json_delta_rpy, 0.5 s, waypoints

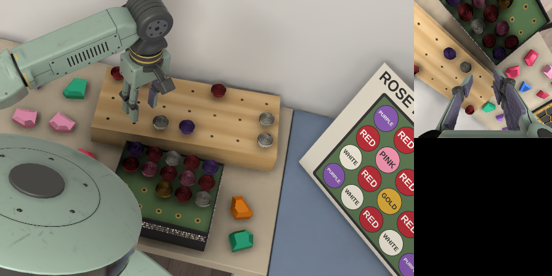R 629 177 159, -1 -1 -100, -93 35 0, 42. Base. Camera -137 -300 1261, 56 23 -79, 54 -83 13

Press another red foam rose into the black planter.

{"arm": {"position": {"x": 95.4, "y": 126.2, "z": -18.6}, "rotation": {"roll": 0.5, "pitch": -0.5, "yaw": 1.9}}, "base": {"forward": -0.1, "left": 0.1, "turn_left": 0.0}}
